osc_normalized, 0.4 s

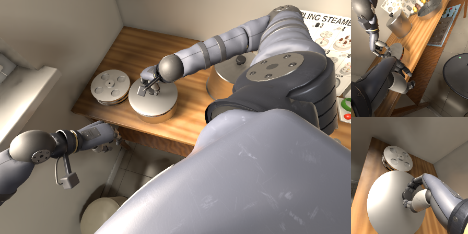R 425 -242 977, 0 0 -100, 100 0 0, 25, tips 15 26 124, 24 66 125, 7 66 125, -10 43 56, -22 42 51. L 340 6 992, 0 0 -100, 9 100 0, 6, tips 15 -32 124, 16 -62 126, 7 -44 74, -10 -40 66, -21 -39 59. Base. Head -45 65. Camera 93 -43 1519, 30 -30 -91, -71 -71 0

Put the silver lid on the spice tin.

[-0.001, 0.000, -0.083, 0.000, 0.000, 0.000, 0.79, 0.000, 0.000, 0.000, 0.000, 0.000, 0.000, 0.000, 0.000, 0.000, 0.000, 0.000, 0.000, 0.000, 0.000, 0.000, 0.000, 0.000, 0.000, 0.000, 0.000, 0.000, 0.88, 0.000, 0.000, 0.000, 0.000, 0.000, 0.000, 0.000, 0.000, 0.000, 0.000, 0.000, 0.000, 0.000, 0.000, 0.000, 0.000, 0.000, 0.000, 0.000, 0.000]
